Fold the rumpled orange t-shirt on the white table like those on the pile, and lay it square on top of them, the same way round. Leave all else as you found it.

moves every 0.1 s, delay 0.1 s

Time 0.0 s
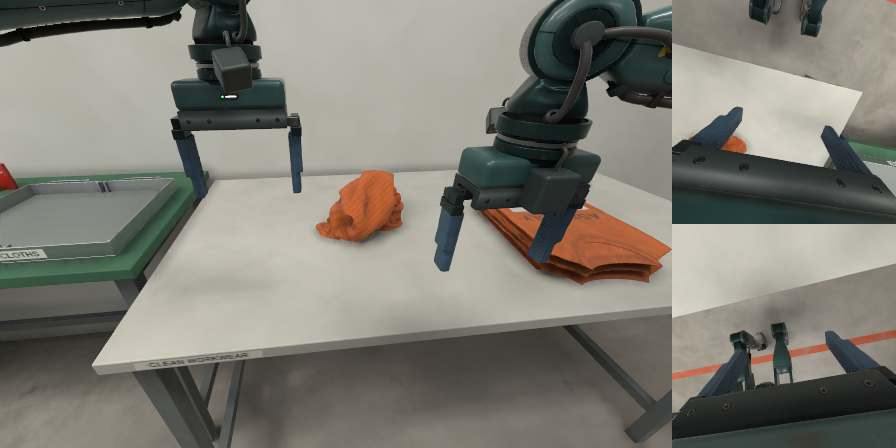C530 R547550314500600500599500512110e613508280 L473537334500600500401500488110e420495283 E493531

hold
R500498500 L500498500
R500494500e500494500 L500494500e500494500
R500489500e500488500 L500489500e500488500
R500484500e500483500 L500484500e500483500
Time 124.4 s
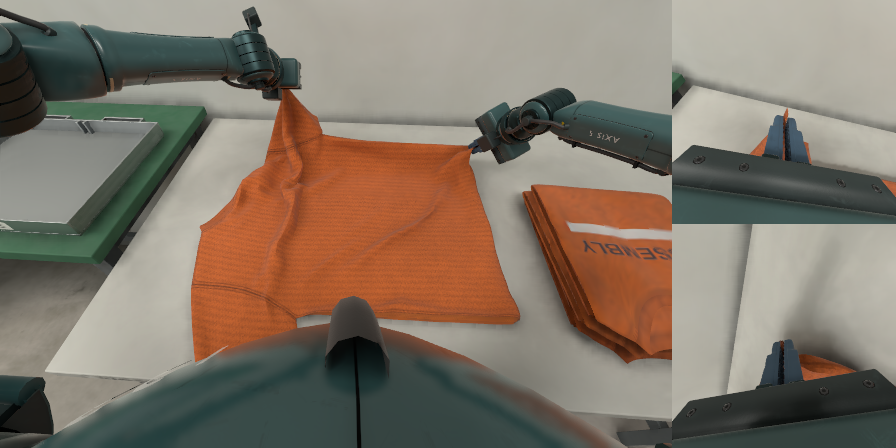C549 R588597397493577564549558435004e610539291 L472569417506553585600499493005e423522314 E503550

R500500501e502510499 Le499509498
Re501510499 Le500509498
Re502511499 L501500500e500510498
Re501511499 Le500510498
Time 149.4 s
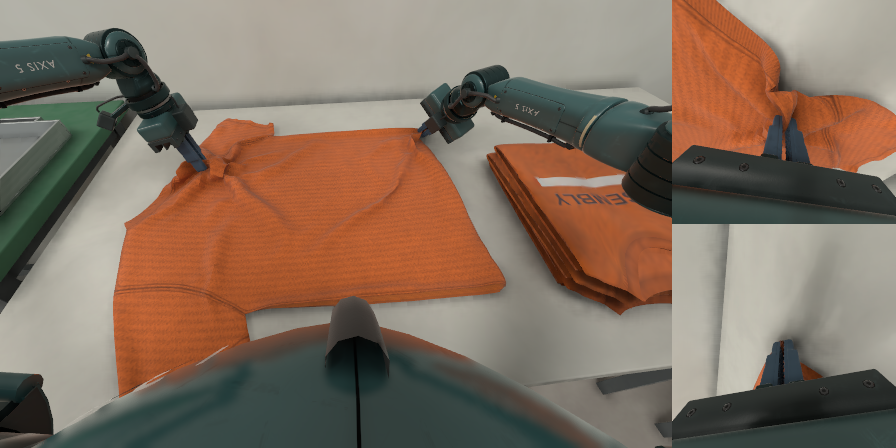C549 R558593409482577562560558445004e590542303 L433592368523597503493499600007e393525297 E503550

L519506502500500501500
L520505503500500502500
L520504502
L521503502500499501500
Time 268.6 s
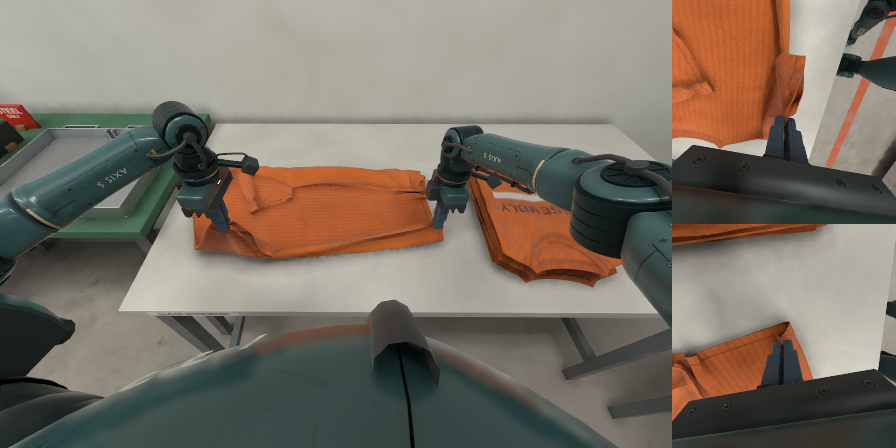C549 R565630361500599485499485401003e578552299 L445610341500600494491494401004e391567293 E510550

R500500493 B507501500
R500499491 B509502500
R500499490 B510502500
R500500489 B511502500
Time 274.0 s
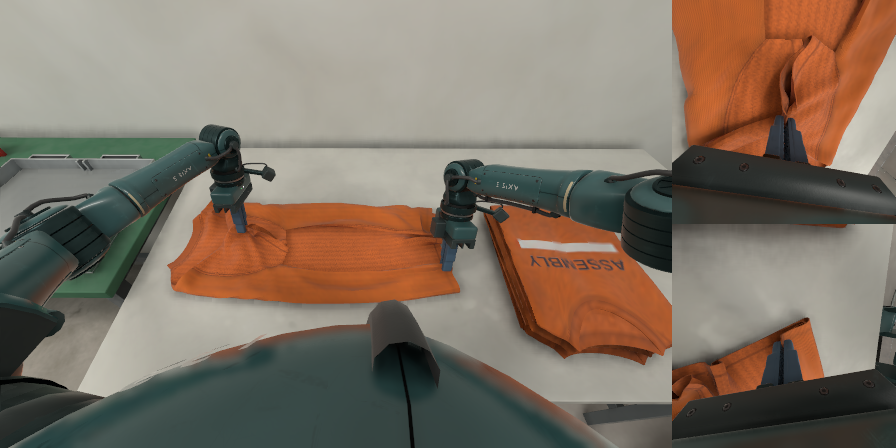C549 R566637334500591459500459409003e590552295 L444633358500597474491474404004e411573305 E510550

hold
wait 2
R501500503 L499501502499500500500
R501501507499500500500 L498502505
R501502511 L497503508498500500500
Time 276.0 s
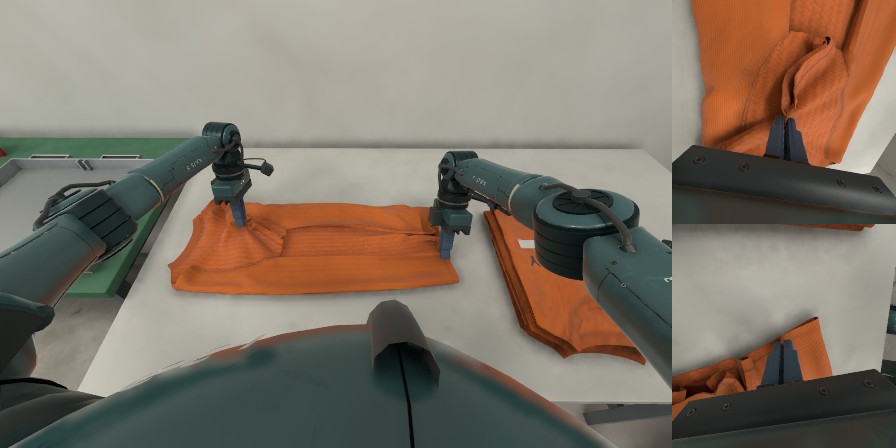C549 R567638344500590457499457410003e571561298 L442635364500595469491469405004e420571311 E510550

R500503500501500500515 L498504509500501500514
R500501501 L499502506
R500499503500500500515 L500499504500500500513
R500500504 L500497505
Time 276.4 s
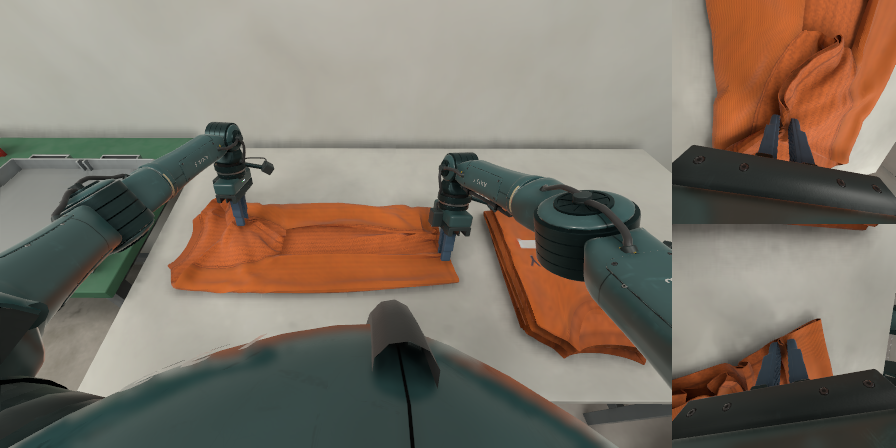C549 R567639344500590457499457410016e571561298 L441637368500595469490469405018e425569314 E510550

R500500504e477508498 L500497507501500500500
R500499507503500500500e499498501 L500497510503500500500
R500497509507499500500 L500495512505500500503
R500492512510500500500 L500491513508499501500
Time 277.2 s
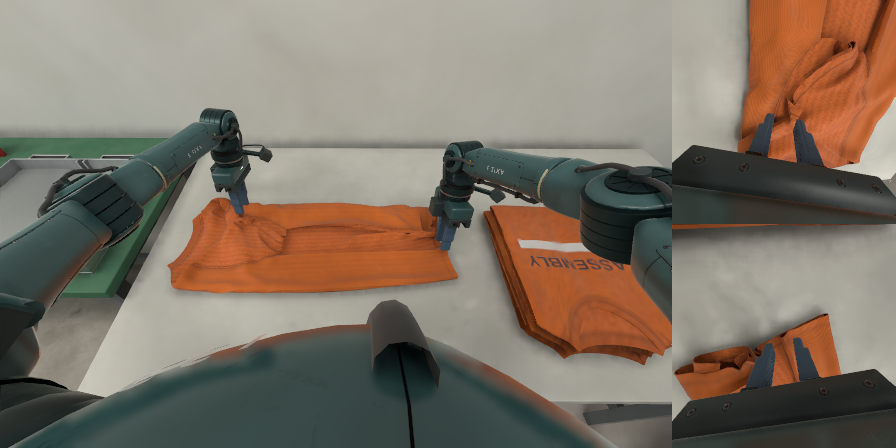C549 R567633351501597474499474403028e582551298 L440631376500599483492483402029e420567313 E510550

R493467508512500501500 L490473498508496501500
R493472506509500501500 L492478498506497500500
R495480504506500500500 L494485498504498500500
R497490502503500500500 L497492499
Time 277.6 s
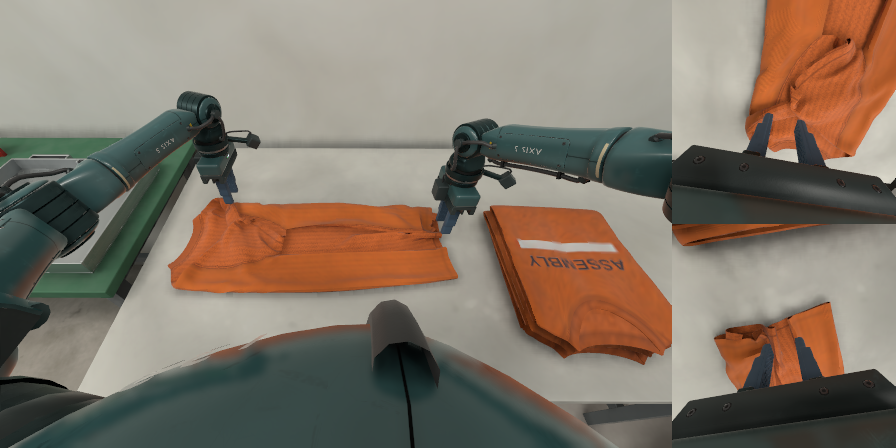C549 R565622354500600490499490400032e593539295 L437621375499600494498494400032e409565309 E510550

hold
R500500500
hold
hold
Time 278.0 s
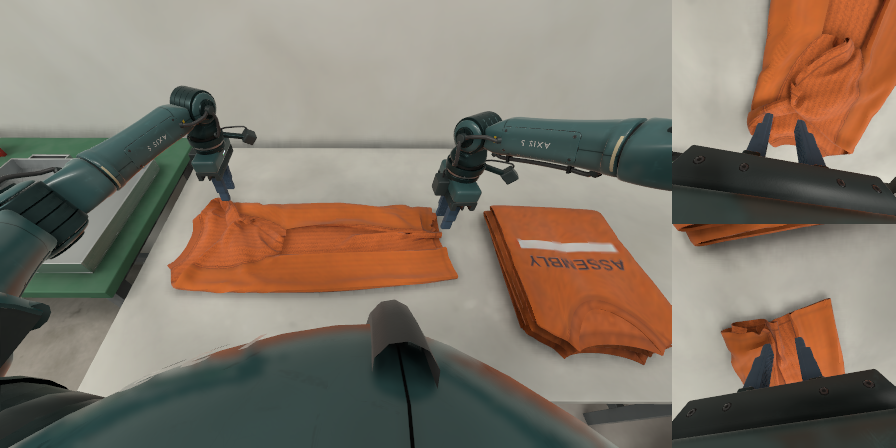C549 R564618355500600494499494400032e594537294 L436618375500600496499496400032e407565308 E510550

hold
hold
R500500499
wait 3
B500499501
B501495506
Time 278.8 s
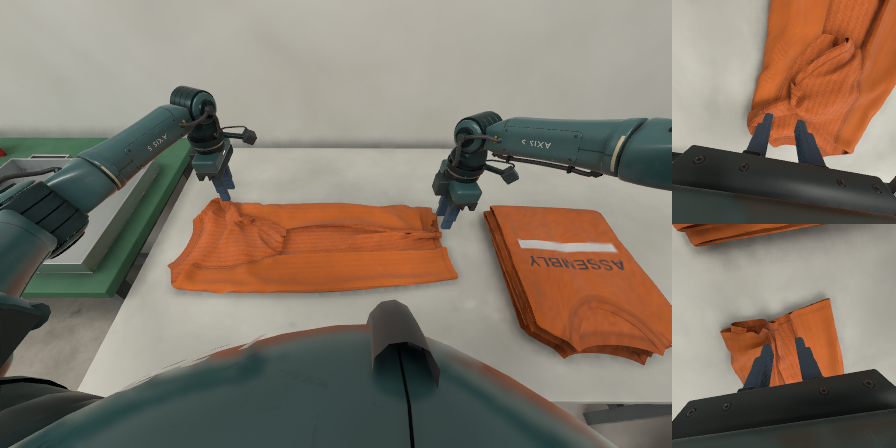C549 R564618355500600494499494400032e594537294 L436618375500600496499496400032e407565308 E510550

B501489512
B502483518
B503478523
B504473529
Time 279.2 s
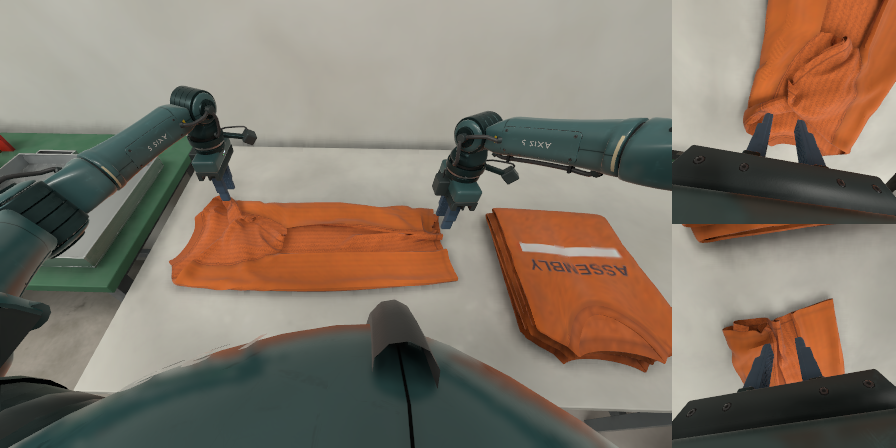C549 R564618355500600494499494400032e594537294 L436618375500600496499496400032e407565308 E510550

B505470533
B505467536
B505465539
B505464540
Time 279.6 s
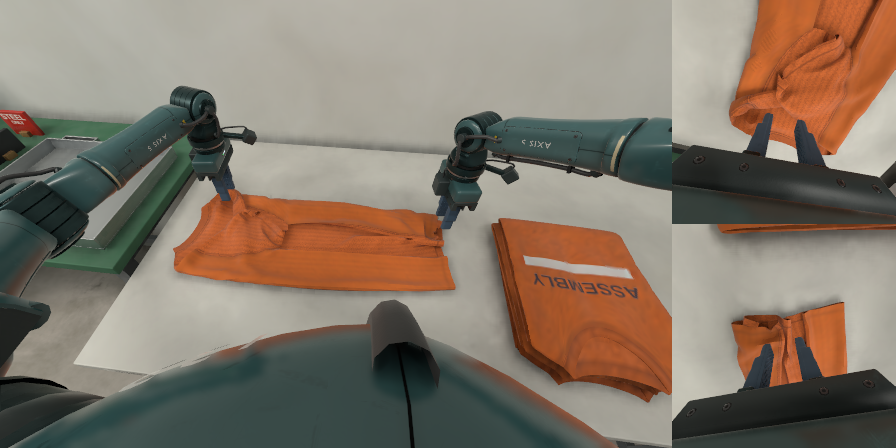C549 R564618355500600494499494400032e594537294 L436618375500600496499496400032e407565308 E510550

B506463540
B506464539
B506466538
B505469535
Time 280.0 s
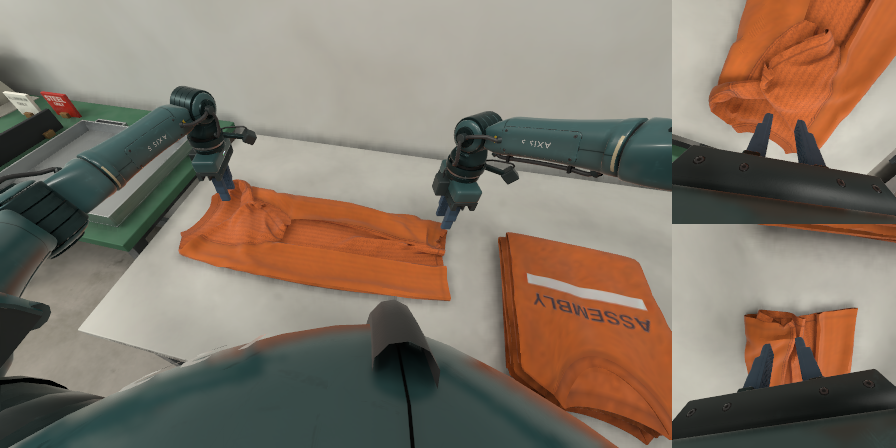C549 R564618355500600494499494400032e594537294 L436618375500600496499496400032e407565308 E510550

B504472531
B503476526
B502481521
B502486515
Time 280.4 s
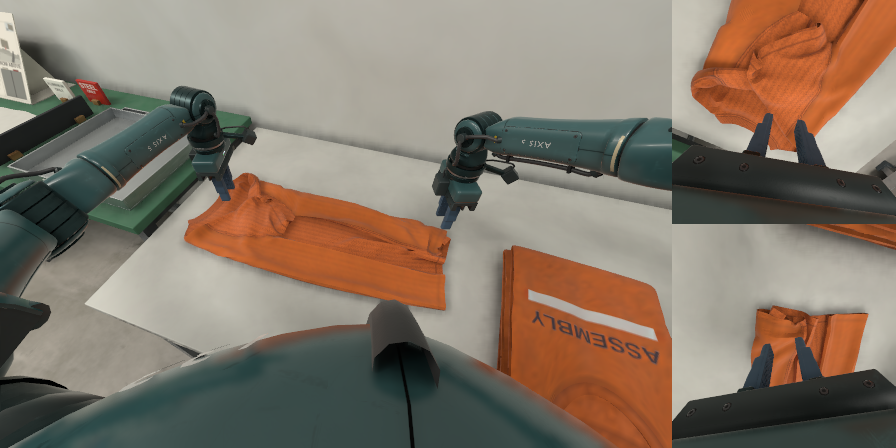C549 R564618355500600494499494400032e595537295 L436618375500600496499496400032e407565307 E510550

B501492509
hold
hold
R499500500
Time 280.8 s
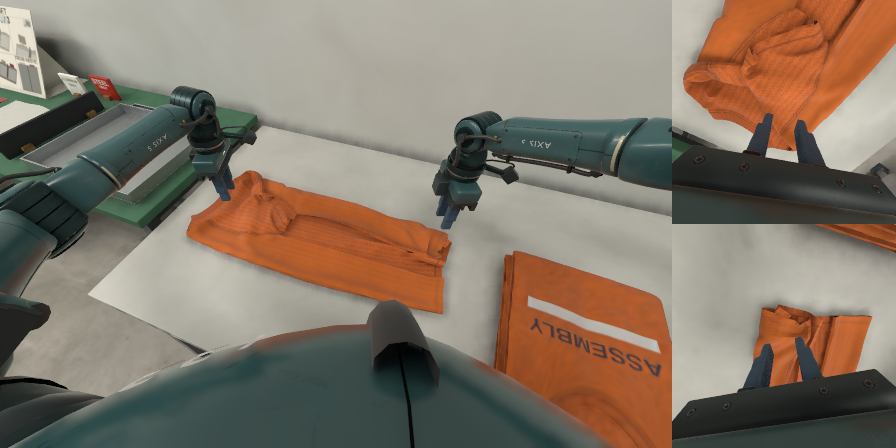C549 R564618355500600494499494400032e594537294 L436618375500600496499496400032e407565308 E510550

hold
hold
hold
R501500500500497500503 L509498494501497500503
R503500500500494500500 L520497487501494499500
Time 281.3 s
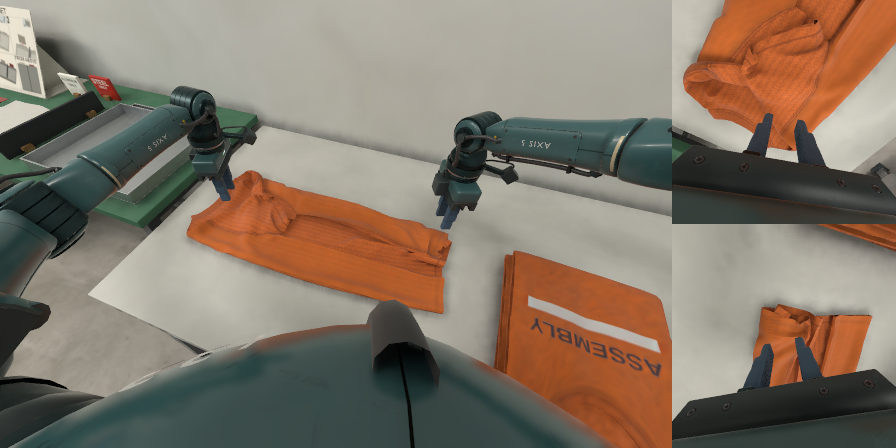C549 R564618355500600494499494400032e594537294 L436618375500600496499496400032e407565308 E510550

R506500499501491500500 L531496479502490499500
R507500499501489501500 L538494475502488498500
R507500499501488501500 L542495473502487498500
R506501499500488500503 L543496474502486498503
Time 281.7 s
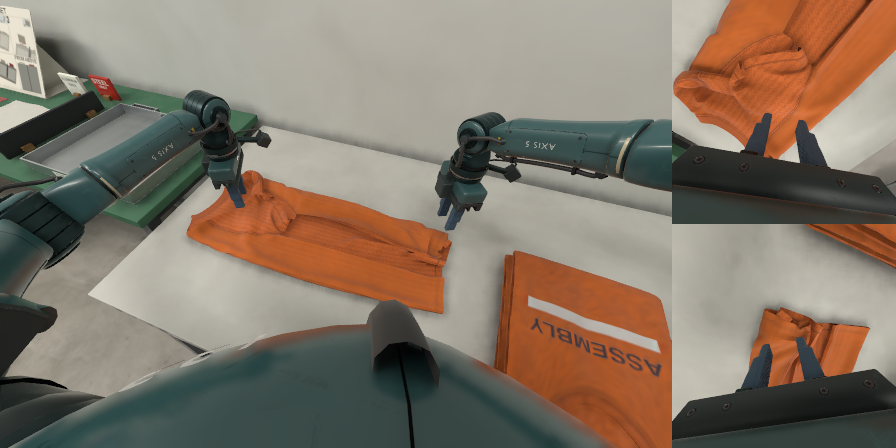C549 R566618355500600495512495401035e596537294 L448617367501600499512499401035e405568305 E510550

R505501499500488500500 L544497474503486498500
R506501499501488500500 L543497475503486498500
R506502499501488501500 L543498475502486498500
R505502500500488501500 L545499475502486498503e521516502
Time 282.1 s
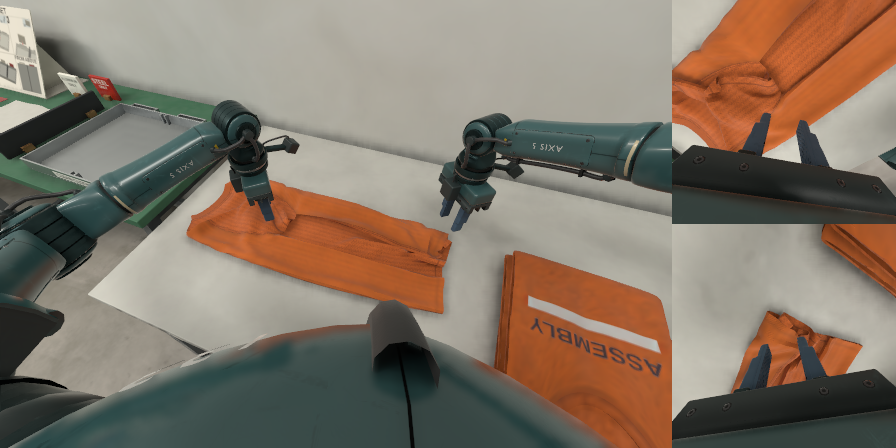C549 R569619354501600496529496404038e597537293 L466615356504600505531503405038e408572304 E510550

R504502500500488500500 L544499477502486498500e525517503
R504502499501488500503 L544499477502486498500
R504503499501488501500 L545500477503486498500e527508507
R504503500501488501500 L545500479503486498500e527501510
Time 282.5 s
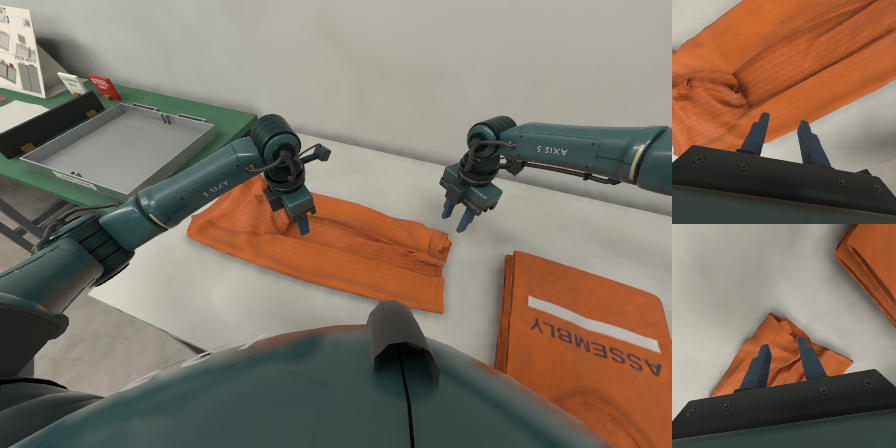C549 R571620354501600497546497411040e599538292 L485615346505599509550505414041e418578306 E510550

R504503500501488500500 L545499480502487498500e528496513
R504503500500488500503 L546500480502488498503e532499510
R503503499500488500500 L546502480503489498500e534499509
R503504499501488501500 L547503480502490497500e536499507
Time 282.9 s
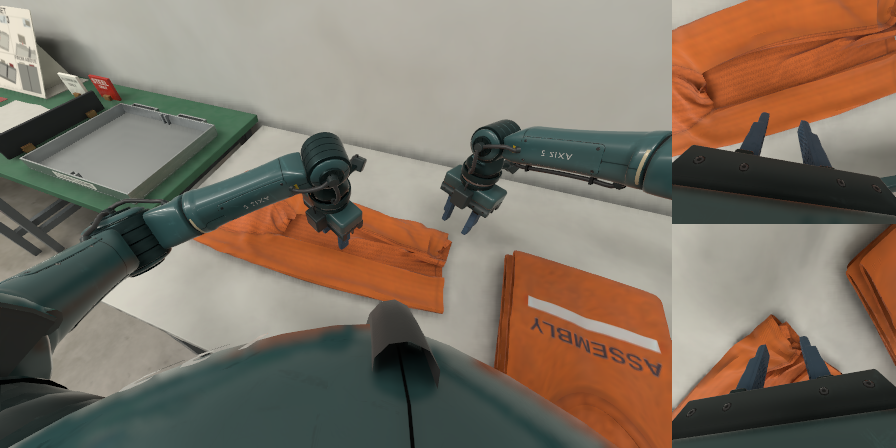C549 R572621354501600498561498421044e600539291 L504615337505599514566507425044e431579310 E510550

R502505500501488501500 L546504481502490497500e537496507
R502505500501488500500 L547505481502490497500e539495505
R502505500500488500500 L546507481503490498500
R502505500500488500503 L546509481503490497503e543500496
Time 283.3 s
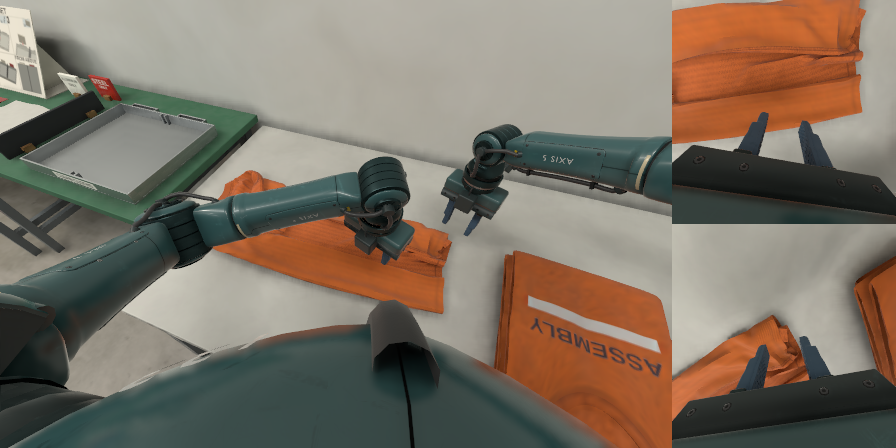C549 R573623354500600499573499431044e601540290 L521616329506598518575507435044e447577313 E510550

R501506500501488501500 L546511481502490497500e542500494
R501506500501488501504 L545512482502489497503e542494494
R501507500501488501500 L544515482503488497500e542496490
R500510500501488501500 L542519484504487497500
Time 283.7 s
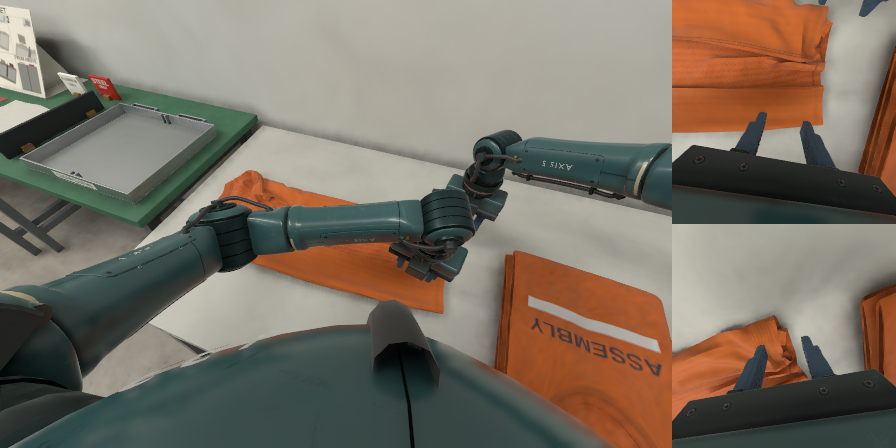C549 R574625353500600499585500447048e601542290 L543621320506597523586507449048e465576310 E510550

R499521499501490502500 L533529487503490497500
R499528500501492503500 L524535490502493498500e523504485
R499527500501495503500 L513534495e514502491
R499519500501497502500 L506526498500499499500e506503494
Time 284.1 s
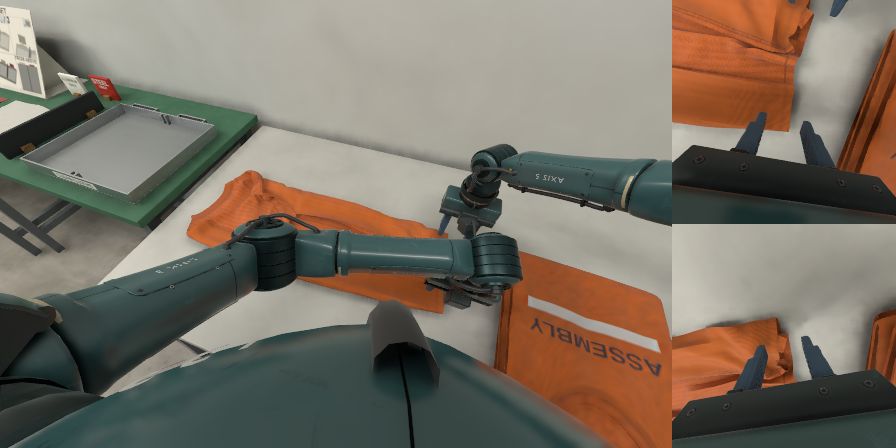C549 R574633354497600501592503461048e600547290 L557632314505596529593506463048e479577303 E510550

R499513500501498501500 L502517499
R499510500 L501511499
R500508500 L500509500
R500508499 L500508500
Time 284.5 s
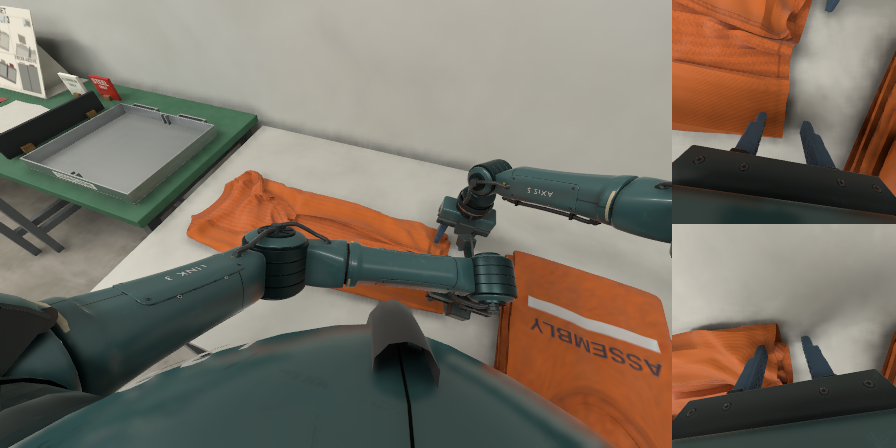C549 R573640354495600502593505464048e599551290 L559640314506595529593505464048e481579301 E510550

L500505500
R501504499
hold
hold
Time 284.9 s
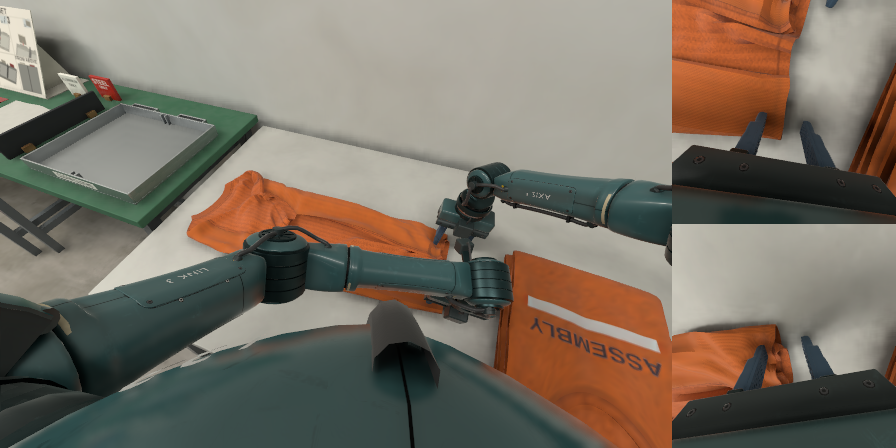C549 R573641354495600502593506464048e599552290 L559643314506595529593505464048e481579300 E510550

R499503500500500499495 L498501501500500500495
R498503500500500499488 L497502502500500500488
R498503500 L497502502
R499503500499501499493 L497501502500500500492
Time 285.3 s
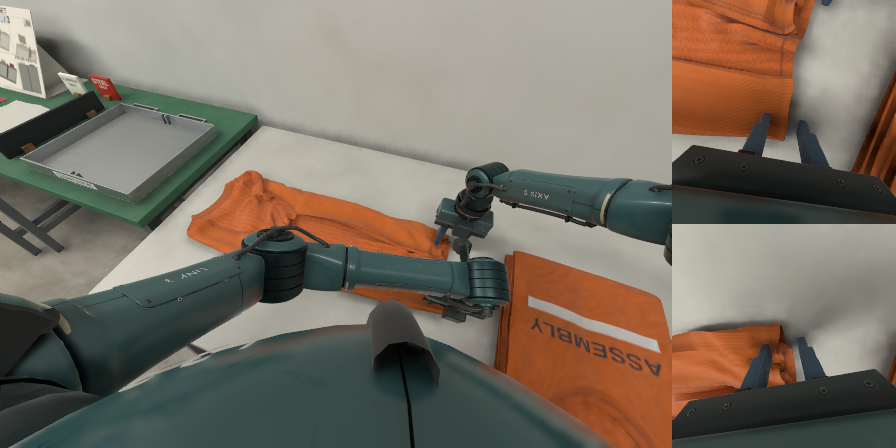C549 R573641354495600503593506464036e599552290 L558643314506595529593505464038e481580301 E510550

R498503501 L496501502
R497503501499500499490 L496501502500500500492
R496503501500500500490 L496501502
R497503500500500500493 L497501502499500500492
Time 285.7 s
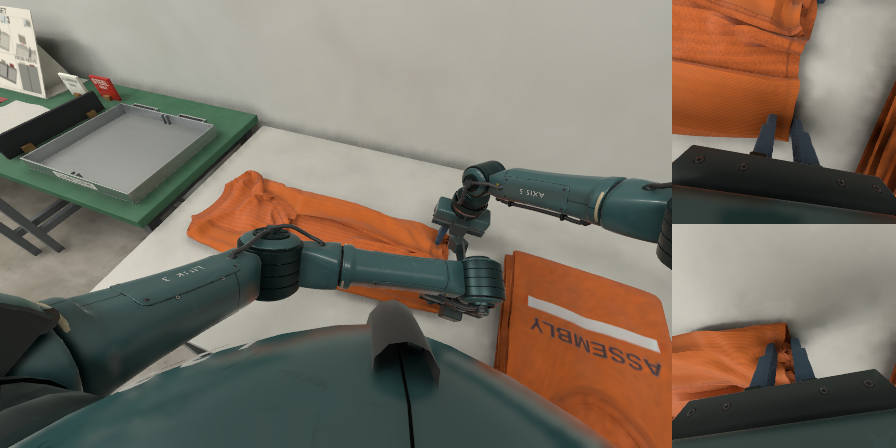C549 R571640355495600502593506464021e597552291 L557643315506595530593505464022e479580302 E510550

R497503500 L496501502
R497503501499500499494 L496501502500500500495
R496503501 L496501502
R497503501 L497501502500500500495
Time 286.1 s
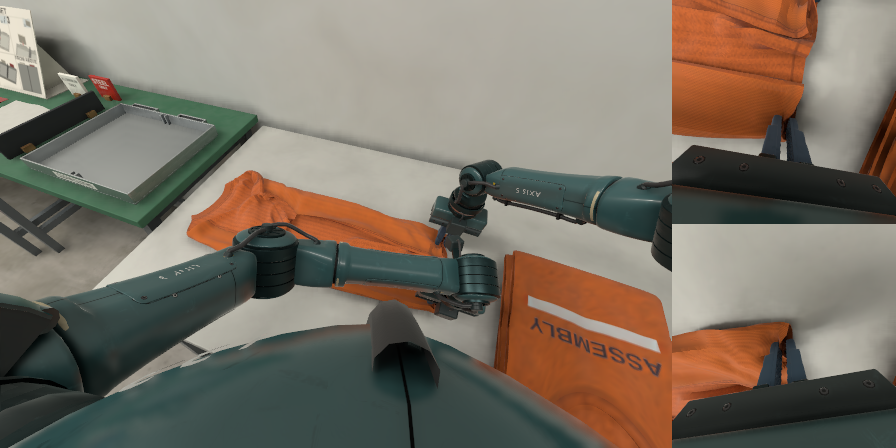C549 R570640356495600502593505464008e596552291 L555643316506595529593505464009e478580303 E510550

R498503501500500500495 L497501502500500500495
R497503500
R499503500 L499501501
hold
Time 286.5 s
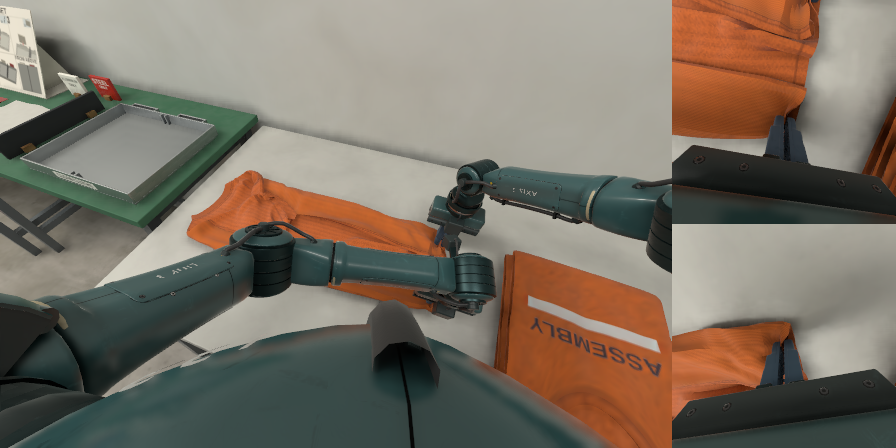C549 R569640356495600502593506464004e596552292 L554643316506595529593505464004e476580303 E510550

L499501501500500500490
hold
hold
hold
R498494501499500499500 L499492501499500500500
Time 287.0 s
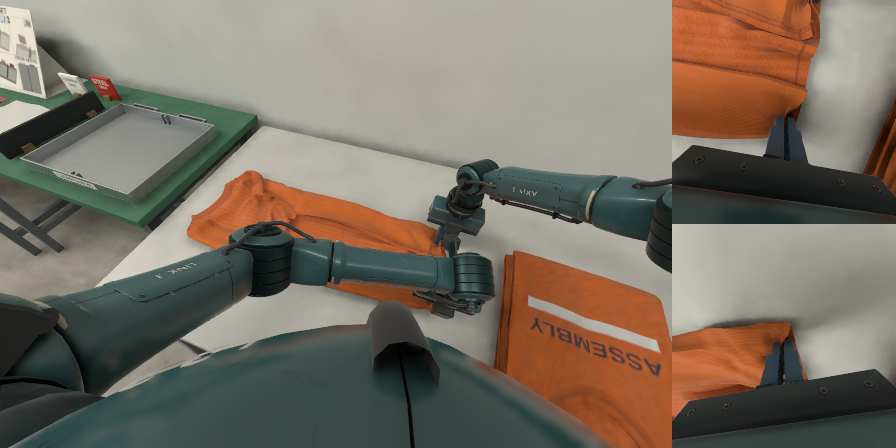C549 R569640356495600502593506464004e595552292 L554642316506595529593505464003e476580303 E510550

R496484502499500498500 L496481501499500499500
R492472505499500497500 L493469502499500497500
R490464505499499497500 L489462503498500497500
R487461506499500497500 L487459504498500497500
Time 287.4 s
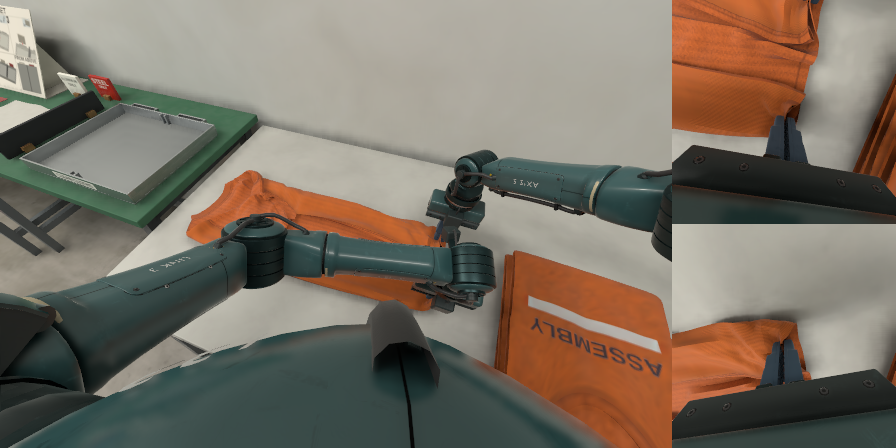C549 R567634356497600501593503463004e595548293 L552635316508596528593503464003e473578306 E510550

R486461506499500497500 L485459505499500498500
R484462506498500497500 L483461506499500498500
R482463507e485479509 L481462508499500498500
R479464509499500498500 L479464509499500498500
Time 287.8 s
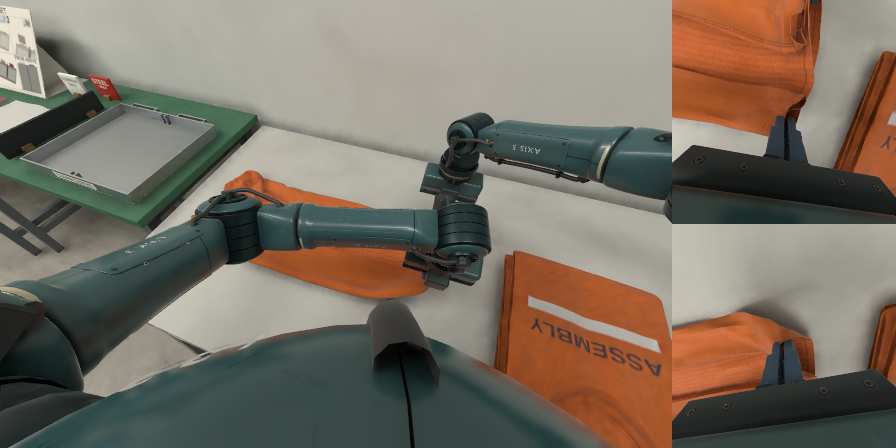C549 R561618359502600499593498464004e592540295 L546618318512596526593498464003e465573312 E510550

R477464509499500497500 L477465509499500498500
R475465510499500497500 L476466510499500498500
R475467510499500498500 L475468510
R479474508499500498500 L479475508499500499500
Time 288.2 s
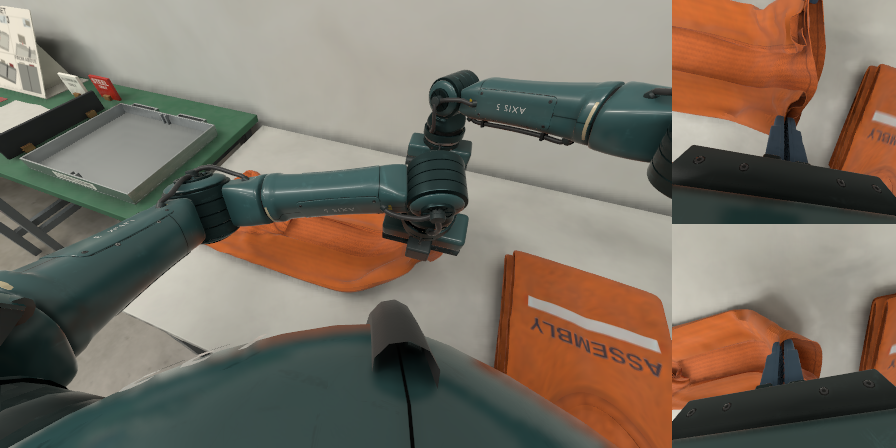C549 R552602363505600498593494464004e583532299 L536603322515596525593495464003e456568317 E510550

R485482506 L485484505
R492491503 L493492503
hold
hold
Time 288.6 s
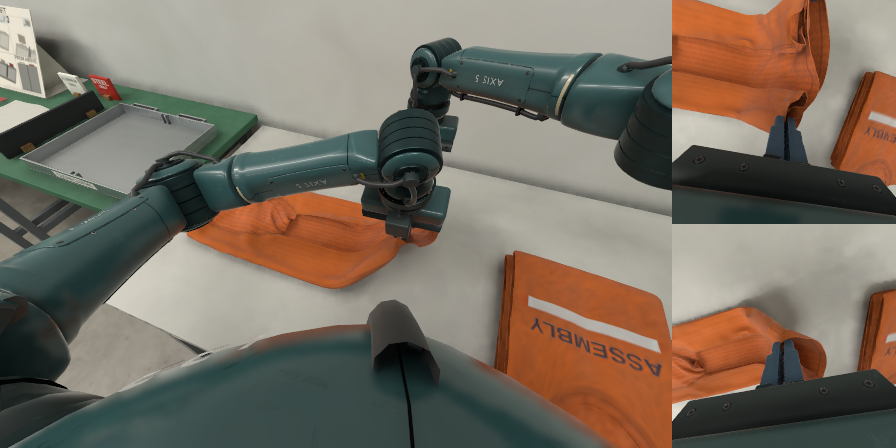C549 R545594365507600497593492464004e576529301 L530595325516596524593493464003e450564319 E510550

hold
hold
L500501500500500499500
hold
hold
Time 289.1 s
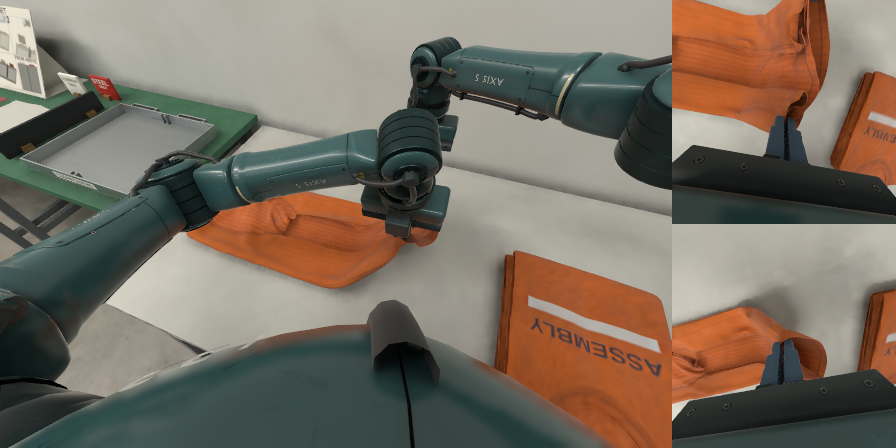C549 R545594365507600497593493464004e576529301 L530595325516596524593493464003e450565319 E510550

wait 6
B500503500
B501506500
B502510500
R499500501 B503513500
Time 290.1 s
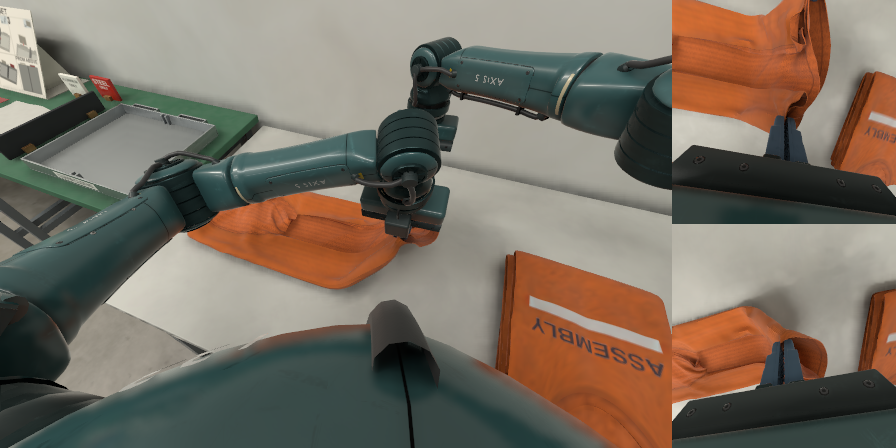C549 R545594365507600497593493464004e576529301 L530595325517596524593493464003e449565319 E510550

B503517500
B504520500
B504524500
B505527500
